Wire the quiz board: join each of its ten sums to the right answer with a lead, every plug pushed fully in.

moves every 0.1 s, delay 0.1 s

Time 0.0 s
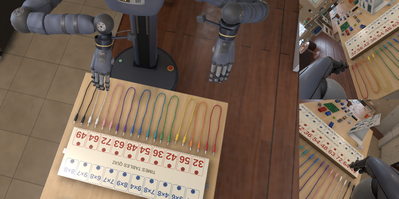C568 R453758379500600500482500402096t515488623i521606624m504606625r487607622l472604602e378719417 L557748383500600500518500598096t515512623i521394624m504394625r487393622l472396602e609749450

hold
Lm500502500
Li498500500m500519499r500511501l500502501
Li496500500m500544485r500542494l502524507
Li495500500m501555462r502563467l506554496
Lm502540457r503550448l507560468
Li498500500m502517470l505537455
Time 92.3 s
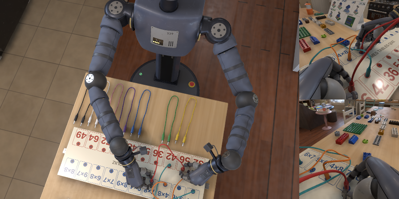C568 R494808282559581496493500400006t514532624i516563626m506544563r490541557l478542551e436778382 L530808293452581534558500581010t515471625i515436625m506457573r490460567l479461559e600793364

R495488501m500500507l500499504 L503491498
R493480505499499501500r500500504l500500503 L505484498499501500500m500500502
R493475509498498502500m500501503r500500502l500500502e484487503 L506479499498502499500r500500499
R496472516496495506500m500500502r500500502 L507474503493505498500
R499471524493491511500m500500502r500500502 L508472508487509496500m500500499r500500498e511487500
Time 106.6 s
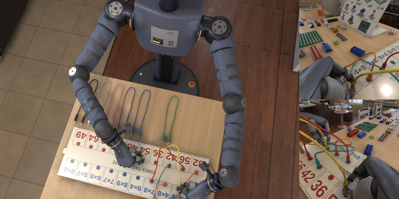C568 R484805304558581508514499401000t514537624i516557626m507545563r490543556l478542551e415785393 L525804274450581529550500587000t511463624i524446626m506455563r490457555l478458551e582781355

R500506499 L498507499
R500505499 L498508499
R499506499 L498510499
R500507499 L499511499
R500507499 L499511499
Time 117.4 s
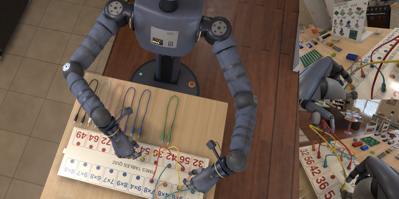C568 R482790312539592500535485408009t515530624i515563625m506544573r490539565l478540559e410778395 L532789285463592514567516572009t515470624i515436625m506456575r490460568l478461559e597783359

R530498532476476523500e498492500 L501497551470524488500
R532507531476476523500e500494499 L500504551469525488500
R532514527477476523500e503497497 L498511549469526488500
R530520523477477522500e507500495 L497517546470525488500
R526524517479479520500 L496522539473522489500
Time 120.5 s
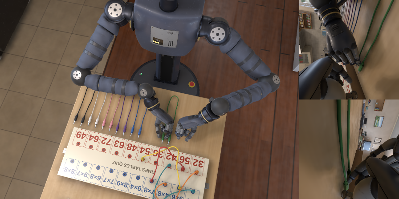C568 R508819332486557419598494479006t513531624i515561626m506543574r490540566l479539560e415795397 L530807327480574436597506476009t515470624i515436625m506456575r490460566l478461559e628794387

Rt502505500i501494500
Rt502502500i501496499
Rt502506498i501492497m500500499r500500499l500500499
Rt502511496i502488495m500500497r500500497l500500498
R499502499t503513495i503485494l501500497
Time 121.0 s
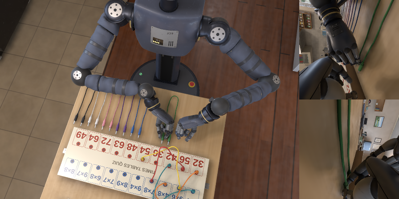C568 R509818332486557419598494479001t513535625i516558626m506543574r490540566l479539559e415795397 L530807327480574436597506476009t515470624i515436625m506456575r490460566l478461559e628794387

R497497500m500500497r500500497
R492492501m500500497r500500497l501501497 L498500501
R481488504t501511497i501488496m500500497r500500497 L487502503498500500500
R470488507t501507499i500492498m500500497r500500497l500500498 L475504506496500500500
R467491507t501506499i501493498m500500497r500500497l500500498e470485518 L467508509496499501500
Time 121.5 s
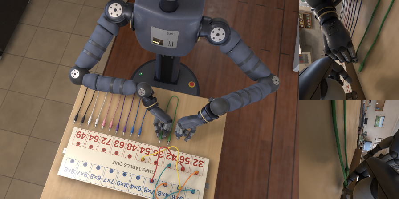C568 R505816333486557419598495479000t514536624i516557625m506544569r490540561l479540555e411793399 L528807327480573435597505476009t515470624i515436625m506456575r490460566l478461559e626795386

R471495506m500500497r500501498l500501498 L466511509496499501500
R483498504m500501498l500501499 L479508506497500501500
Ri501494498r499502500 L494503502
hold
hold
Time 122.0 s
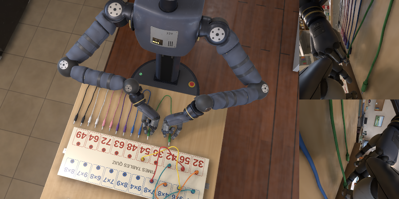C568 R493813336486557419598494479001t514535625i516557626m507545565r490541559l479540553e401788406 L515811330480569431597505477009t515470624i515436625m506456575r490460566l478461559e618803382

hold
L500506500496497500500
L501512500492495501500
L501513501491494502500
L501512500491494502500
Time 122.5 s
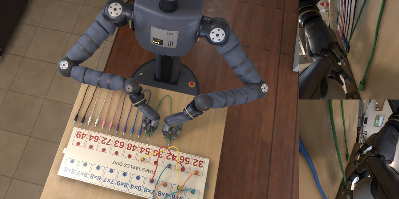C568 R493813335486557419598494479001t514535625i516557626m507545565r490542559l479541553e401788406 L516813330482565426598505480009t515470624i515436625m506456575r490460566l478461559e618805385

L500512501493496501500
L499511501
L500507500
L500504500
L500503500500500500500t501500500
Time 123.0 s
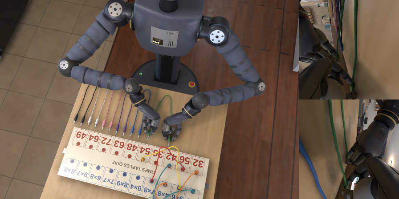C568 R493813336486557419598495479001t514535625i516557626m507545565r490542559l479541553e401788406 L516818330485557419599505485009t514470624i515436625m506456575r490460566l478461559e618811390

hold
Lt503500500
hold
Lt504500501
Lt503497501i500503501
Lt502496500i500504500
Lt502494500i500506500
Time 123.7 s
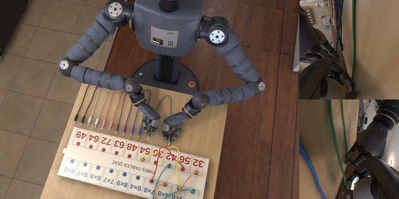C568 R493813336486557419598495479001t514535625i516557626m507545565r490542559l479541553e401788406 L516819330485557419599505485008t513470624i515437626m506456575r490460566l478461559e618811390

Lt502493500i501507500
Li501507500
Lt502494500i501509499
Lt502495498i501507497m500500499
Lt502490496i502512495m500500497r500499498l501500498
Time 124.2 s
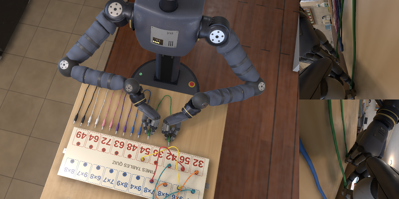C568 R493813336486557419598494479001t514535625i516557626m507545565r490542559l479541553e401788406 L516818330485557419599505485001t513465625i515441627m506456575r490460566l478461559e618811390

Lt503486495i503516494r500500497
L501503499m501500497r500500497l501499497
R500499500 L501502499m501500497r500500497
R500494499 L501498499m500500497r500500497l501500498
R500488498501501499500 L501492499502499500500m500500497r500500497l500500498
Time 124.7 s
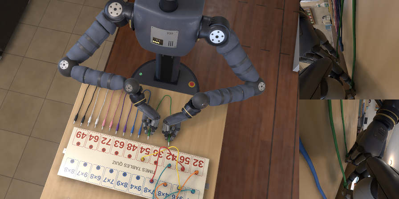C568 R493813336486557419598494479001t514535625i516557626m507545565r490542559l479541553e401788406 L516818330485557419599506485000t514463624i516442626m507456571r490460563l479460556e618811390

R500481496504503495500 L500485498506497502500t502489496i502513495m500500497r500500497l500500498
R500476494508507491500 L499479498511494504500t501493498i501509497m500500497l500500498
R500472489512510487500 L498474495516492506500i501507497m500500497r500499498l500499498
R500470484514513484500 L497472493520490508500i501507498
R499470476517516481500 L496470490523488509500t502492498r500498499l500499500
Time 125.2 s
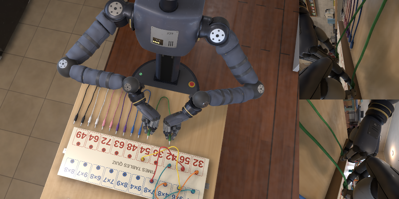C568 R493803333487568428594485469001t514535625i516557626m507545565r490542559l479541553e403782402 L516810329488568428599513495000t514465625i516443626m506456566r490460559l479460553e614809384

R499472470519517478500 L495469487526486510500m500500501
R498475465520519476500 L493469483528485511500
R496478461521520475500 L492470480530484512500
R494483458521520475500t501508497m500500501e519493485 L490473475531483512500
R493489456521520475500 L489477472530483512500
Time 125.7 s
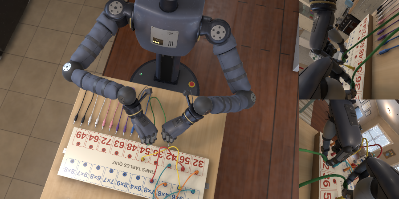C568 R493789317502592460567469432001t514535625i516557626m507545565r490542559l479541553e411778393 L513795323486593467592525531000t514465625i516442626m507456566r490458558l478459553e600803370

R492495456521520475500t501509497i501492497m500499500r500500499 L488484469529484512500
R490501457521520476500t501510497i501490497m500500498r500501498l500501499 L487491467529485512500
R488507459519519478500t502511497i501488496 L487501468527486511500i501509497
R486513463517517479500t502512497i502487496m500501498r500501498l500501499 L489510471524486510500t502490497i502511496m500500499
R484518471514515482500t502513496i502486495 L492517477521488509500t502489497i502512496m500499498r500499499l500500499
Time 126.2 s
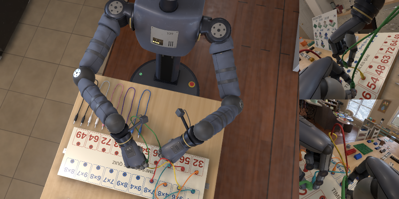C568 R489787295537593492523482404001t514535624i516557626m507545564r490543557l478541552e425776385 L505788308467593515572515567000t514465625i516443626m507456566r490458558l478459553e583796360

R483522478512512485500t502512497i502489496m500500499l500500499 L494521483517490507500t502488496i502513496r500499498
R484522487509509490500t502511497i502490496 L496522490512493505500t502489497i501511496m500499498l500499498
R486521493505506494500t502507498i501494498 L498520494507495503500t502490497i501510496
R489516497m500500501r500500501l501500501 L499516498503497501500t502493498i501508497m500501500l501500500
R492513500500501500500m500499502 L499512500m500501501r500501501l501501501
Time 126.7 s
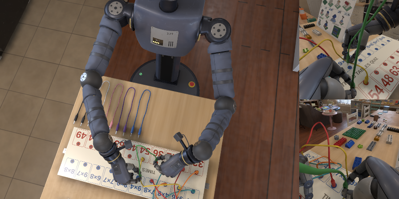C568 R482798285558581500501500400001t514535625i516556626m507545563r490543556l478542551e431780384 L501798300453581534559500581001t514465625i516443626m507455563r490457556l478458551e577799360

R495507501t501507498r500499502l501499502 L500507500i501508498m500501502
R498502500500500500500 Lt501492498r499501502l500501501
R500500500 L500500500500500500500
hold
hold
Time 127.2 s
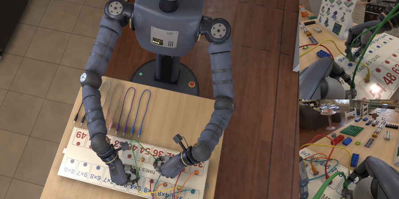C568 R480801285559581500500500400001t515535625i516557626m507544565r490542559l479541553e430781384 L501801300453581534558500581001t514465625i516443626m507456565r490458558l478459552e577801361

hold
hold
hold
hold
hold
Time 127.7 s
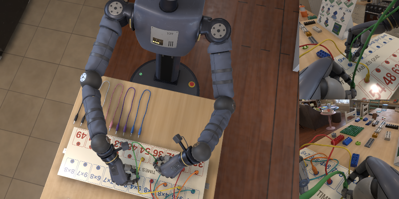C568 R480801285559581500500500400001t515535625i516557626m507544565r490542559l479541553e430782384 L501801300453581534558500581001t514465625i516443626m507456565r490458558l478460553e577801361

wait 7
R500493500
R500485500
R500474500t500507498m500500501
R500465500e499478496
R497456501
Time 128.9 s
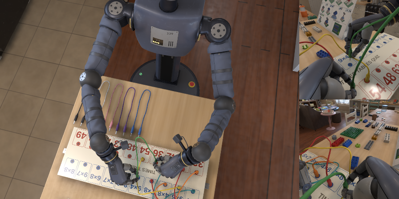C568 R479795285559581500500500400001t514535624i516557626m507544565r490542559l479541553e430778384 L501801300453581534558500581001t514465625i516443626m507456565r490458558l478460553e577801361

R493455502
R488475504
R484501505 L500500500
R488527503t502508498i501492498
R497542500t502507498i501493498
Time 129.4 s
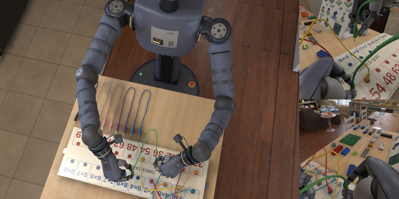C568 R475780286559581500500500400001t514535624i516557626m507544566r490542559l479541553e427770383 L501801300452581534558500581001t514465625i516443626m507456565r490458558l478460553e577801361

R506543498
R512536497
R514525497
R512514497
R507505498
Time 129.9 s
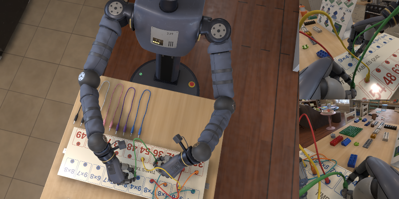C568 R478800285559581500500500400001t514534624i516557626m507544566r490542559l479541553e429781385 L501801300453581534558500581001t514465625i516443626m507456565r490458558l478460553e577801361

hold
hold
hold
hold
hold
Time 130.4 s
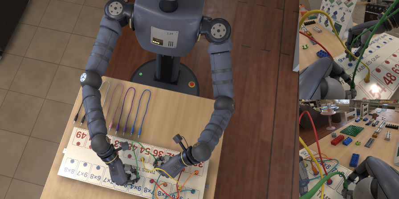C568 R479801285559581500500500400001t514534624i516557626m507544566r490542559l479541553e430782384 L501801300453581534558500581001t514465625i516443626m507456565r490458558l478460553e577801361

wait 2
R499502500 L500502500
R499505500500500501500 L500504499
R499505500 L500505499
R500504500 L500505500
R500504500 L500504500
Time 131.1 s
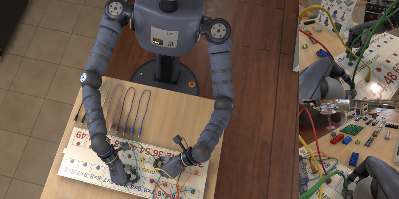C568 R479803285558581500500500400001t514534624i516557626m507544566r490542559l479541553e430782385 L501803300453581534558500581001t514465625i516443626m507456565r490458558l478460553e577801361

R500503500 L500503500
hold
Lt502490497i502510497
Lt502489497i502511496m500500499r500499499l500499500
Lt502488497i502512496l500499499
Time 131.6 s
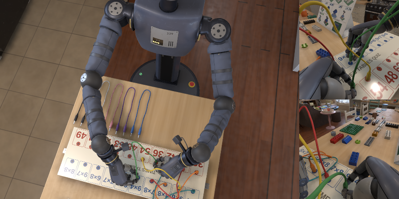C568 R479804285558581500500500400001t514534624i516556626m507544566r490542559l479541553e430783385 L501804300453581534558500581001t514465625i516443626m507456565r490458558l478460553e577802362

R500501500t500508498i501492497 Lt502487496i502513495m500499498r500499498
R501502500t500509498m500500499 L500502501t501490497i501509497
R501503500i501491497r500501499l500501499 L500503501i501510497
Rt501510497 Lt502489497
R500503500t501511497i502490497m500501498r500501498l500501499 L500503500t502487496i502513495
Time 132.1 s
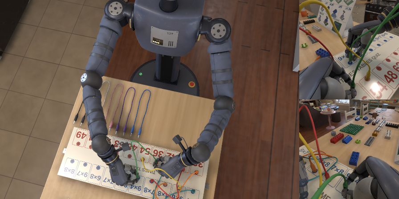C568 R479804285558581500500500400001t514534625i516556626m507544565r490542558l478541553e430783385 L501804300453581534558500581001t514465625i516443626m507455563r490457556l478459551e577802362

Rt501513496i502488496l500500499 Lt502485495i502515494
R500503500t501514495i502486495 L500504500t502483495i503516494
Rt501516495i502485494l500500499 Lt502482494i503518493m500500499l500500499
R500504499t502517494i503483493m500500499 L500504500t503480493i504519492
Rt502518494i503482493
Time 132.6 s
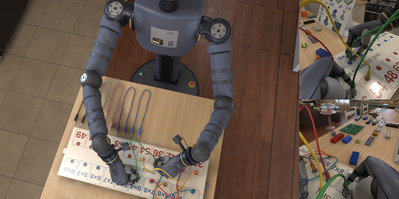C568 R479805285558581500500499400000t514535624i516556626m507545563r490543557l478542551e430783385 L501804300453581534558500581000t514464625i516444626m507455563r490457556l478459551e577802362

R500504500r500500499 L500504500
R500505500 L499504499
R500506499 L499505499i492515493
R500507499501500500500 L498506499
R499508499 L498508499
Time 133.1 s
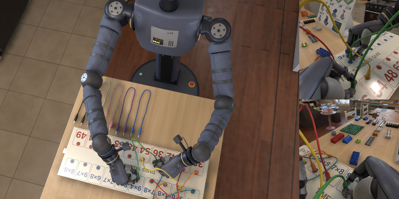C568 R480805285558581500500499400000t514535624i516556626m507545563r490543556l478542551e430784385 L502805300453581534558500581000t510461623i521445626m507455562r490457556l478459551e578802362

R500507499 L499510499t507483494i500519492
R500507500 L501508500
R500507500
L501508499501500500500
hold
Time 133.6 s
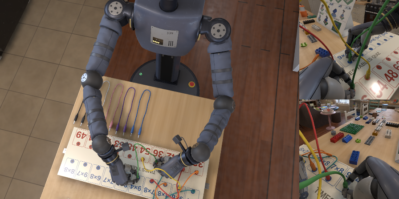C568 R479806285558581499500499400000t514536624i516556626m507545563r490543556l478542551e430784385 L501806300452581534558501581000t511464624i516445626m507455562r490457555l478459550e577803362

hold
hold
hold
R500503500t501509497i502491497e497498501 L500503500t505483494i502516494m500500501r500500501l501500501
R500500500500500500500t499500500i500499500e496497500 L500500500500500500500t505491497i501507497m500501505r500500503
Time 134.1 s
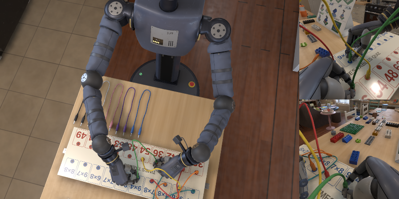C568 R479806285558581499500499400000t514536624i516556626m507545563r490543556l478542551e430784385 L501806300452581534559501581000t511464624i517444626m507455562r490457555l478459551e577803362

R500500500t500498500i500501500 L500500501t504501499i499497499m500501508r500501506l501502505
R501501501501500500500t500498500i499503500 L501501502t504504500i499493500m500501509r500502506l501502508
Rt500497500i499503500 L501501501501500500500t504504500i499493500r500502505
Rt500496500i499505499m500500502r500499502l500499501 Li499495500m500501503r500501504
Rt501498500m500497504r500497503l501497503 Li500498500m499500502r500501505
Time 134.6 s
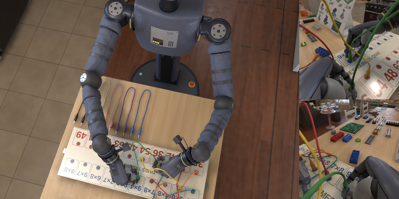C568 R480806285558581500500500400006t514532625i515560626m507545563r490543556l478542551e429783385 L501806300453581535559500581007t515468624i515438625m507456573r490459562l479461559e578803363

Rm500500505r500498506l501498505 Li500501500r500501505l500500501
Ri500501500m500498505r500499504 Lt499500500i500501500r500501505
Rm499500507r500500503l500500502 Lr500501504
Ri500499500r500500502l500500502
Rt500506500i500495500m500501504r500500504l500500504 Lt500496500i500504500r500500499
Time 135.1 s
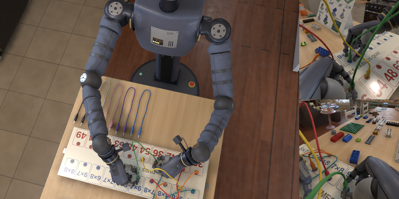C568 R480806285558581500500500400008t515531625i515563625m506543571r490540562l478539556e429783385 L501806300452581535559500581007t515469624i515437625m506456574r490460569l479461560e578803363

R501500500 L499501501r500499497
Rt500506500i500495500 Lt500496500i500505500
Ri501495500 Lt500496500i501505500
Rt502510497i502490497m500500499l501500499 Lt500499500i500501500
Rt503521491i504479491m500500497r500500497l501500497 Lt501489497i502512496m500500499r500500499l500500499
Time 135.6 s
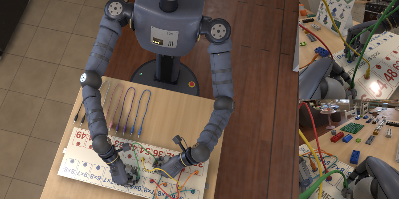C568 R480806285558581500500500400001t515535625i516559626m507544574r490540566l478539560e430783385 L501806300452581535559500581002t515465625i516441626m506456574r490459566l479461560e578803363

Rt504531485i506471484 Lt502477491i504523490m500500497r500500497l500500497
Rm500500497r500500497l501500497 Lt504469485i506531484l501500497
R500500501t504530486i505471485m500500497r500500497l501500498 L500501501m500500497r500500497
R500504501t503524490i504477490m500500497l500500498 L500504501t504470486m501500497r500500497l501499498
R500507500t503516494i503485494m500500497r500500497l500500498 L500507500m501500497l501500498
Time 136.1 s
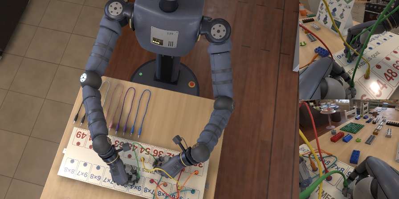C568 R480806285558581500500500400000t514537624i516557625m507544569r491540561l479539555e429783385 L501806300452581535559500581000t515463624i516443626m506456571r490459563l479461557e578803363

R500509500i502485494m500500497r500500497l500500498 L500509500m500500497r500500497l500500498
R500512500t502518493i502481492m500500497l500501498 L501512500m500500497l500500498
R500514499t502521492i503478491m500500497r499501498l500501498 L501515500
R500516499t502524490i504475489m500500497 L500517500m500500497r500499497l500499498
R501517500t503526488i505472487m500501498r500501499l500501499 L500517500
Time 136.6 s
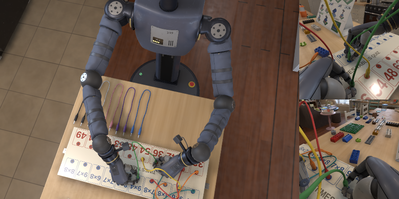C568 R480807285559581499500498400000t516538624i516558625m507544565r490541558l479540552e429784385 L501807301451581534559502581000t515463624i517443626m507456566r490459560l479460554e578804363

R500517500t502529486i506470485r500501499 L500515500m500500497r500499497l500499498
Rl500501499
R501510499r500501499 L500511500
R501502499t502528487r500501499 L499504500m500499499r499499499l500499499
R501498499 L499500500
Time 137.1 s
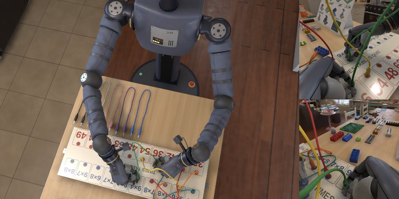C568 R479808285559581499500499400000t516538624i516558625m507545563r490542556l478541551e430785386 L501808301451581534559501581000t515462624i517443626m507456563r490458557l478459551e578805364

R501499499501500500500 L499500500
R501499500
Rt502523490i504476489m500500499r499501499
Rt502515495i503484494l500501499
Rt501515495
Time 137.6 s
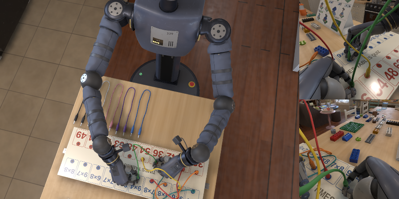C568 R480808285559581500500500400000t515537624i517558625m507545563r490543556l478542551e430785385 L501808300452581535559500581000t515463624i516443626m507455563r490457557l478458551e578804363

Rt502518493i502481492
Rt502517494i502483493
Rt502514495i502486494 Le508495499
Rl500499501 Le517488496
Ri502486495 Le521484495
Le520483496
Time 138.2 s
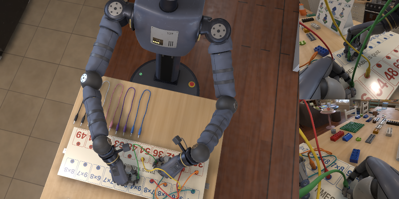C568 R480808285559581500500500400000t515537624i516558625m507545562r489543555l478542550e430784385 L501808300452581535559500581000t514463624i516443626m507455563r490457557l478458551e581801362

Le518482496
Rl501500500 Le517481496
Le515480496
Le514480497
hold
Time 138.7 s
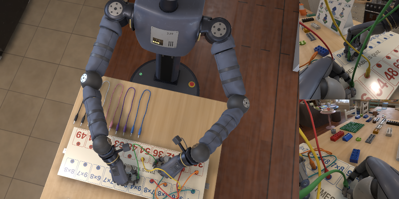C568 R480808285559581500500500400000t514537624i516558625m507545562r489543555l478542551e430784385 L501808300452581535559500581000t514463624i516443626m507455563r490457557l478458551e591791360

hold
hold
Rt501508498i501492498 Lt504473488i505528486m500500501l500500501
Rt500501500i500499500 Lt502485494i502516493m500501505r500500502l500500502
Rt500499500i500501500 Lt501500499i500501498m500502509r500502506l501502504
Rt500498500i500502500 Lt501507501i500494500m500501506r500503507l501502505
